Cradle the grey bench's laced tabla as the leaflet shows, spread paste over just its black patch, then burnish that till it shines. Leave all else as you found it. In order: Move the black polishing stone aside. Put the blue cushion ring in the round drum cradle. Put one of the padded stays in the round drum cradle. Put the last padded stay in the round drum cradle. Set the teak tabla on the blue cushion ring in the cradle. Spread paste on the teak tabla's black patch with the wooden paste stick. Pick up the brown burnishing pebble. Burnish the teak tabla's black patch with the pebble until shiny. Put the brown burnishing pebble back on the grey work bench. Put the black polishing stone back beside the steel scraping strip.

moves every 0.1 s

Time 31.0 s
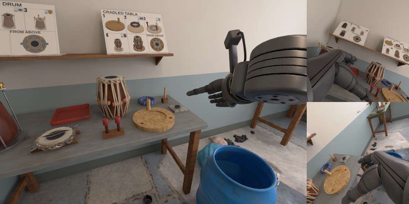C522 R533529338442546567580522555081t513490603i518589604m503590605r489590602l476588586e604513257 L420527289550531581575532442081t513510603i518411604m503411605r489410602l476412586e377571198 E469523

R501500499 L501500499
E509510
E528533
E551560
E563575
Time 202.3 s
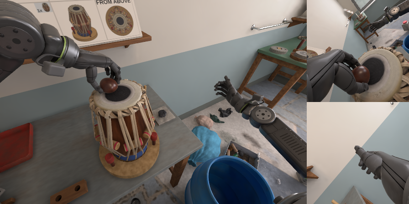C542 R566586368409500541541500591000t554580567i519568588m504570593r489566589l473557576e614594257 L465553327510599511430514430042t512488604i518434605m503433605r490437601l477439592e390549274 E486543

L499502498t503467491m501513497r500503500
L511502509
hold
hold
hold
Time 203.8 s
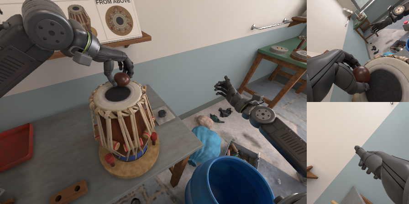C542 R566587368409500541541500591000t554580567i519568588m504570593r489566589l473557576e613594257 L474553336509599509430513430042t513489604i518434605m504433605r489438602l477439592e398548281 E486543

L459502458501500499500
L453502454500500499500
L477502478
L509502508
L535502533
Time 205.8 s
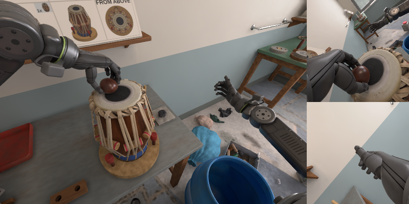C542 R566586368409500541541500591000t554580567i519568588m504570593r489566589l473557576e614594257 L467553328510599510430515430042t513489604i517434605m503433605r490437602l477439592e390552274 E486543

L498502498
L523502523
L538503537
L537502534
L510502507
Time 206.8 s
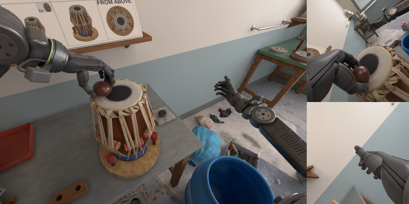C542 R567586369409500541541499591000t554580567i519568588m504570593r489566589l473557576e614594258 L464553325511599510430515430042t512489604i517435605m503434605r490437602l477439592e388553271 E486543

L537502535
L544503542
L526503523
L500503498
L474502473
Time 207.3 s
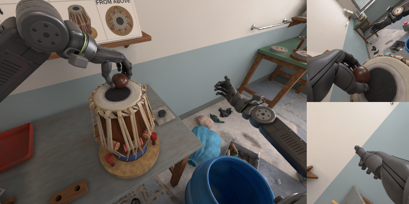C542 R566586368409500541541500591000t554580567i519568588m504570593r489566589l473557576e613594257 L473553334510599509430514430042t512489604i517435605m503433604r490437602l477439592e398551281 E486543

L461502462
L468502469
L487503487
L513503512
L532502530
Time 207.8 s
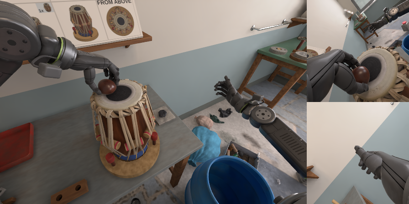C542 R566586369409500541541500591000t554580567i519568588m504570593r489566589l473557576e614594258 L468553328510599510430514430042t512489604i517435605m503434604r490438602l477439592e391553275 E486543

L535503533
L525503523
L498503497
L474502473
L460502460t503466490m501512497
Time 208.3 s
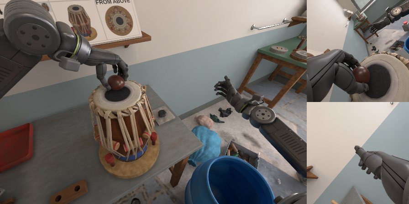C542 R566587368409500541541500591000t554580567i519568588m504570593r489566589l473557576e613594257 L472553332510599510430514430042t511489604i517435605m503433604r490437602l477439592e395552279 E486543

L461502461
L487502487
L516502515
L525502523
hold
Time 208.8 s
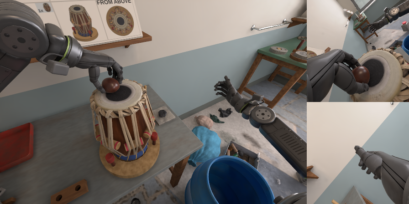C542 R566586369409500541541500591000t554580567i519568588m504570593r489566589l473557576e614594257 L469553329510599509430514430042t512489604i517435605m503434604r490438602l477439592e393553277 E486543

L506502504
hold
hold
L503503502
L517502515
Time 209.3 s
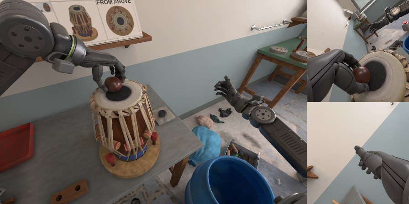C542 R566586369409500541541500591000t554580567i519568588m504570593r489566589l473557576e614594257 L470553331510599510430514430042t512489604i517435605m503434604r490438602l477439592e395553278 E486543

L528502526
L517503515
L492503491501500500500
L467502467
L456502457
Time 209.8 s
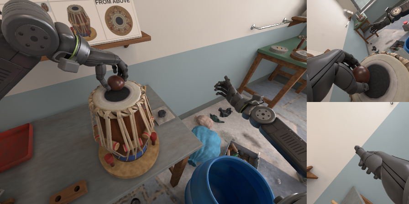C542 R566586368409500541541500591000t554580567i519568588m504570593r489566589l473557576e613594257 L469553330510599511430515430042t512489604i518434605m503433605r490437602l477439592e395553279 E486543

L469502469
L492502492
L520502518
L536503534
L535503532t504466490r500504499
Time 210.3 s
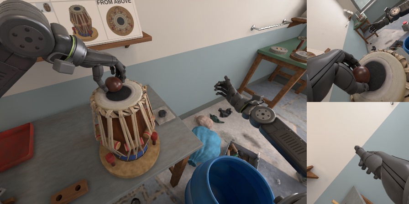C542 R566586369409500541541500591000t554580567i519568588m504570593r489566589l473557576e614594257 L472553332510599510430514430042t512489604i518435605m503433604r490437602l477439592e395554278 E486543

L521503519
L495503494
L472502472
L460503460
L462503462
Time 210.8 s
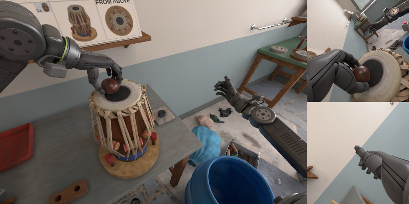C542 R566586368409500541541500591000t554580567i519568588m504570593r489566589l473557576e614594257 L466554326510599511430515430042t514489604i517434605m503433604r490438602l477439592e392554276 E486543

L489502488t501467490
L519502518
L541503540
L545503543
L523503520
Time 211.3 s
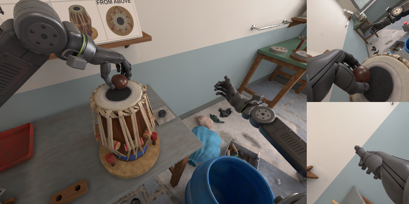C542 R566586369409500541541500591000t554580567i519568588m504570593r489566589l473557576e614594257 L475553335510599509430514430042t514489604i517435605m503434604r490438602l477439592e398554282 E486543

L494503492
L468502468
L457502458t500467491
L468503469
L489502488
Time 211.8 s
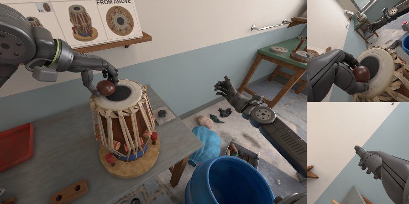C542 R566586369409500541541500591000t554580567i519568588m504570593r489566589l473557576e614594257 L465553325510599511430515430042t513488604i517434605m503433604r490438602l477439592e391556274 E486543

L516502515
L534503532
L536503534
L527503524
L500502498
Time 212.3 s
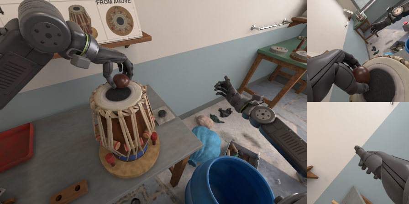C542 R566586369409500541541500591000t554580567i519568588m504570593r489566589l473557576e614594257 L476553335510599510430514430042t512490604i517435605m503434604r490438602l477439592e400554283 E486543

L475502474
L457503458
L455503456
L481502481
L514502513
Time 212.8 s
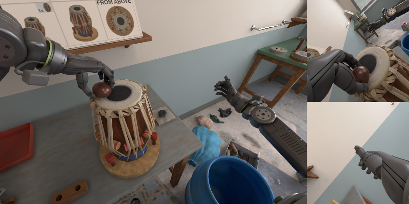C542 R566586369409500541541499591000t554580567i519568588m504570593r489566589l473557576e614594258 L464553324511599511430515430042t512489604i517435605m503433604r490438602l477439592e389556273 E486543

L540502538
L546503544
L528503525
L502503500
L476502476
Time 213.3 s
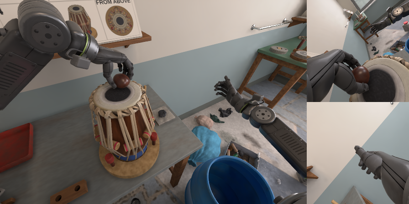C542 R566586368409500541541500591000t554580567i519568588m504570593r489566589l473557576e613594257 L475553334510599510430514430042t511489604i517435605m503433604r490437602l477439592e400554283 E486543

L462502462
L465503465
L478502478
L503502503
L522503522
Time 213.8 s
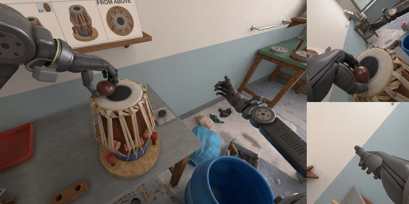C542 R566586369409500541541500591000t554580567i519568588m504570593r489566589l473557576e614594258 L467553326510599510430515430042t511489604i517435605m503433604r490437602l477439592e391556275 E486543

L524503523t503466490m501512498
L516503514
hold
hold
hold
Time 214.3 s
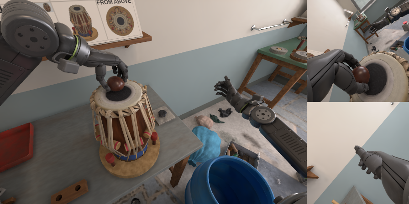C542 R566586369409500541541500591000t554580567i519568588m504570593r489566589l473557576e614594257 L472553331510599510430514430042t512489604i518435605m504433605r490438602l477439592e397555280 E486543

L497503497
L484502483
L471502470
L477503476
L495502494
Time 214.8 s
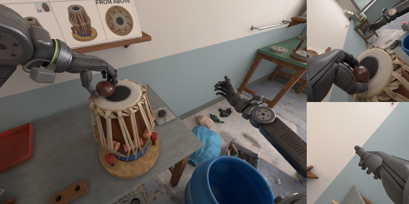C542 R566586368409500541541500591000t554580567i519568588m504570593r489566589l473557576e614594257 L465553324510599511430515430042t512489604i518434605m504433605r490437602l477439592e391556274 E486543

L521502519
L536502535
L536503534
L523502521500500500500t504466490
L496502495
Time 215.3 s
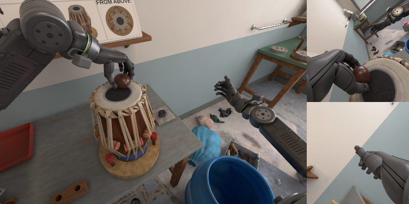C542 R566586369409500541541500591000t554580567i519568588m504570593r489566589l473557576e614594257 L476553335510599509430514430042t512489604i518435605m504433605r490438602l477439592e401554283 E486543

L472502472
L457502457
L457502457
L484502483
L516502514
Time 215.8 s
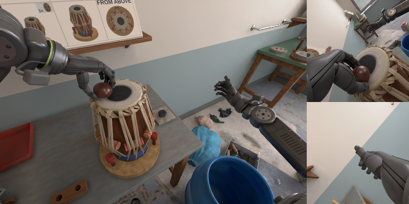C542 R567586369409500541541499591000t554580567i519568588m504570593r489566589l473557576e614594258 L465553324511599511430515430042t514489604i518434605m504433605r490438602l477439592e390557273 E486543

L540502538
L546503544
L528502525t501467491m500512497
L502502500
L475501475
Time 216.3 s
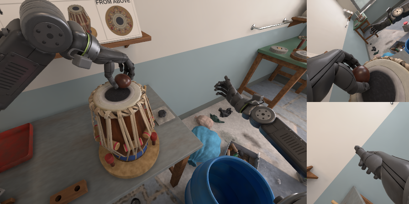C542 R566586368409500541541500591000t554580567i519568588m504570593r489566589l473557576e613594257 L475553333510599510430514430042t514488604i518434605m503433605r490438602l477439592e400554283 E486543

L461502462
L463503464t500467491
L476502476
L503502502
L526502525
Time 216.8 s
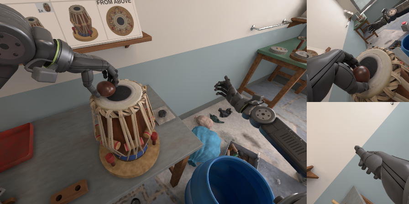C542 R566586369409500541541500591000t554580567i519568588m504570593r489566589l473557576e614594258 L467553326510599510430515430042t513489604i517435605m503433605r489438602l477439592e391556275 E486543

L542502541
L544503541
L518502515t500466490m501512497
L485502483
L459501459
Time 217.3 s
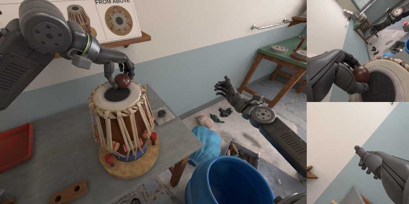C542 R566587368409500541541500591000t554580567i519568588m504570593r489566589l473557576e613594257 L474553332510599510430514430042t512489604i518435605m503433605r489437602l477439592e400554283 E486543

L452502453
L469502470
L494502493
L520502519
L536502534
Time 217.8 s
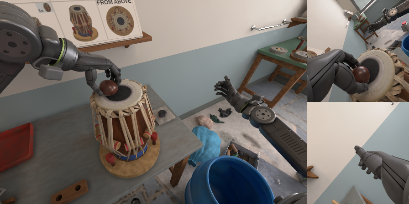C542 R566586369409500541541500591000t554580567i519568588m504570593r489566589l473557576e614594257 L469553327510599510430514430042t512489604i518435605m504433605r489437602l477439592e393556276 E486543

L537502535
L527502525
L500502499
L475502474
L456502457
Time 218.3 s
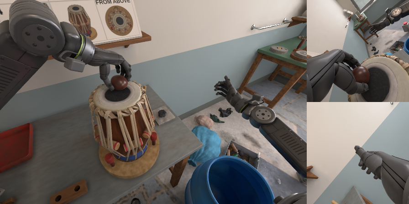C542 R566586368409500541541500591000t554580567i519568588m504570593r489566589l473557576e613594257 L472553330510599510430514430042t511489604i518435605m504433605r489437602l477439592e398555281 E486543

L454502454
L479502479
L510502509
L535502534t503467490
L544503542
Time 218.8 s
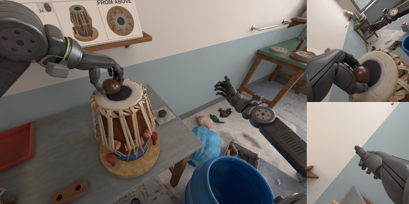C542 R566586369409500541541500591000t554580567i519568588m504570593r489566589l473557576e614594257 L471553329510599510430514430042t511489604i518435605m504433605r489437602l477439592e394556278 E486543

L533503530
L513502510
L486502485
L466502467
L458502459
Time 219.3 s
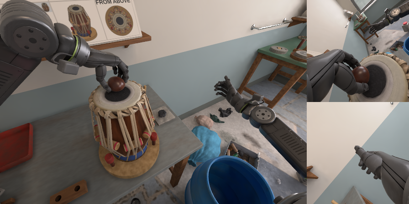C542 R566586368409500541541500591000t554580567i519568588m504570593r489566589l473557576e613594257 L470553328510599510430515430042t512489604i518435605m504433605r489437602l477439592e396555280 E486543

L464502464
L491502490
L520502519t504467490
L541502539
L546503543
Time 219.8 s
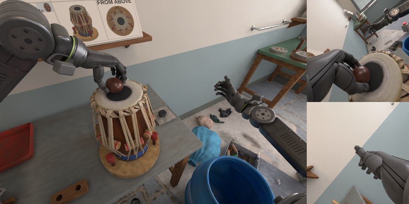C542 R566586369409500541541500591000t554580567i519568588m504570593r489566589l473557576e614594257 L473553331510599510430514430042t513489604i518435605m504434605r489438602l477439592e396555279 E486543

L526502523
L499502496
L472502472
L459502459
L463502463t501467491r501504500
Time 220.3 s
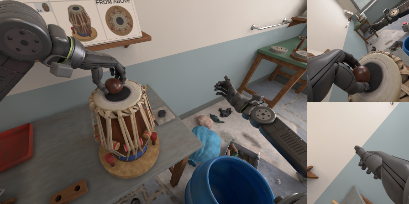C542 R566586368409500541541500591000t554580567i519568588m504570593r489566589l473557576e614594257 L469553326511599511430515430042t514488604i518434605m504433605r489438602l477439592e395556278 E486543

L477502477
L504502504
L528502527
L543502542
L545503542t500466490r501504499
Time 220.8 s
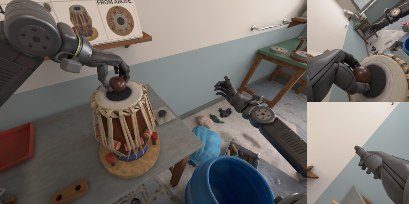C542 R566586369409500541541500591000t554580567i519568588m504570593r489566589l473557576e614594257 L475553333510599509430514430042t514489604i518435605m504434605r490438602l477439592e398555281 E486543

L518503516
L486502484
L460501460
L452502453
L467502467
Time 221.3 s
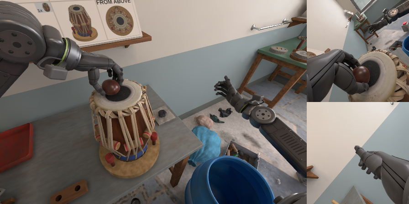C542 R566586368409500541541500591000t554580567i519568588m504570593r489566589l473557576e614594257 L467553325511599511430515430042t513489604i518435605m504433605r490438602l477439592e394556277 E486543

L490502489
L517502515
L534502532
L540502538
L534503532
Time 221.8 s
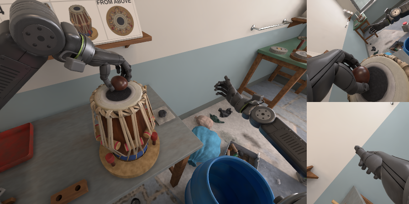C542 R566586369409500541541500591000t554580567i519568588m504570593r489566589l473557576e614594257 L474553332510599510430514430042t513489604i518435605m504434605r490438602l477439592e399555282 E486543

L508503506
L482502481
L475502474
L481502482
hold
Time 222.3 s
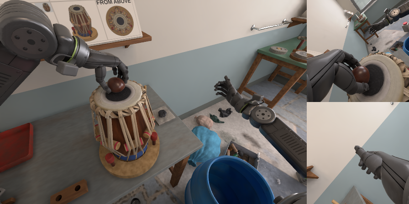C542 R566586368409500541541500591000t554580567i519568588m504570593r489566589l473557576e614594257 L472553329511599511430515430042t513489604i518435605m504433605r490438602l477439592e397556280 E486543

L498503498
hold
L501502501
L515502515
L527502527499500501500
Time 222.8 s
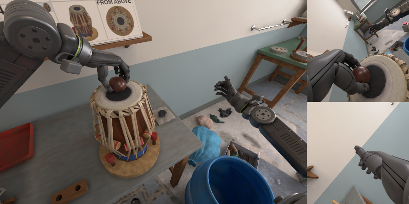C542 R566586369409500541541500591000t554580567i519568588m504570593r489566589l473557576e614594258 L475553332510599510430514430042t512489604i518435605m504433605r490438602l477439592e398555281 E486543

L516502515
L493502492
L468502467
L456502456
L463502464
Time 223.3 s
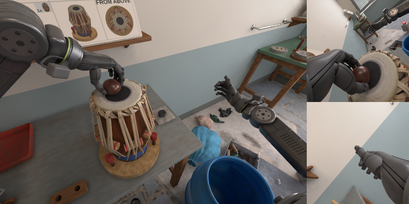C542 R566586368409500541541500591000t554580567i519568588m504570593r489566589l473557576e614594257 L470553327510599510430514430042t512489604i518435605m504433605r490438602l477439592e394555277 E486543

L481502481
L509502508
L530503529
L544503542
L543502540
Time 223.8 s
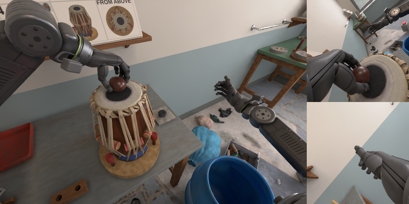C542 R566586369409500541541500591000t554580567i519568588m504570593r489566589l473557576e614594257 L475554332510599509430513430042t512489604i518435605m504433605r490438602l477439592e397554281 E486543

L516502513
L484502482
L459502459
L452502453
L467503468
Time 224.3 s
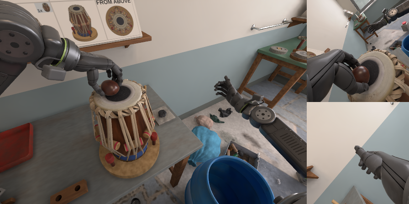C542 R566586368409500541541500591000t554580567i519568588m504570593r489566589l473557576e614594257 L467553324510599511430515430042t512489604i518435605m504433605r490437602l477439592e393556277 E486543

L490502490
L517502515
L534503532
L541503539
L535503533
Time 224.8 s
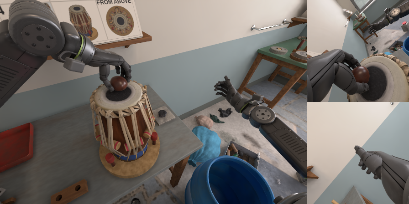C542 R566586369409500541541500591000t554580567i519568588m504570593r489566589l473557576e614594257 L476553333510599509430513430042t512489604i518435605m504433605r490438602l477439592e398554281 E486543

L508502507
L479502479
L458502458
L453502453
L472503471
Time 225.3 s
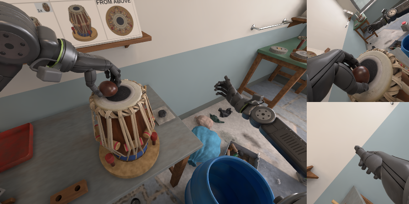C542 R566586368409500541541500591000t554580567i519568588m504570593r489566589l473557576e614594257 L466553323510599511430515430042t512489604i518435605m504433605r490437602l477439592e392556276 E486543

L498502497
L524502523
L538502537
L539503536
L528503525
